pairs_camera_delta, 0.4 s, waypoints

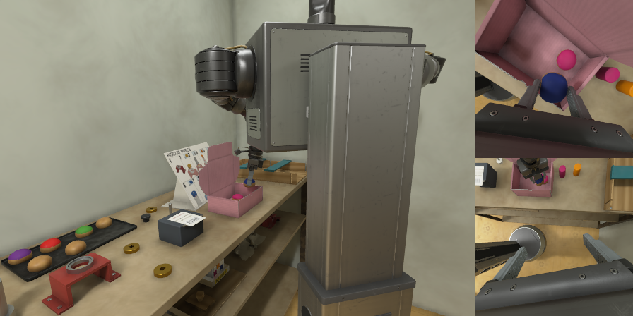R 392 -142 1082, -38 89 27, 24 -18 95, 110. L 59 111 1181, -18 96 20, 12 -18 98, 52. Base. Camera 440, -3 -98 -18

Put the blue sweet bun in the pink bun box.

R: position x=+0 y=+0 z=+0 | L: position x=+0 y=+37 z=+8 rotation rx=+0.1 ry=-0.5 rz=+0.0 grip=-1 | base forward=+0 left=+0 turn_left=-0.1
